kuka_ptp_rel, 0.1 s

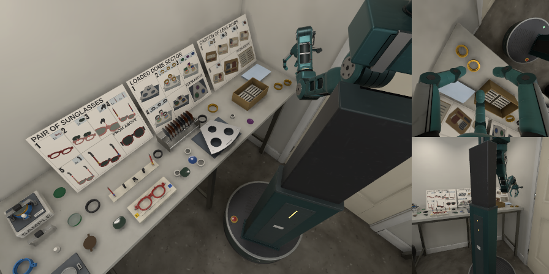R joints -17 31 90 -22 -87 -150, 577 112 169, 0 0 -100, -95 31 0, 57, tips 0 -39 152, 31 18 152, -31 18 152. Torso joints 794. Base. Camera -548 277 965, 55 16 -82, 30 -95 2

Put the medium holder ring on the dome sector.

PTP_REL {A1 -0.77, A2 0.60, A3 -1.23, A4 0.55, A5 1.10, A6 -0.95}
GRIP(65.1)
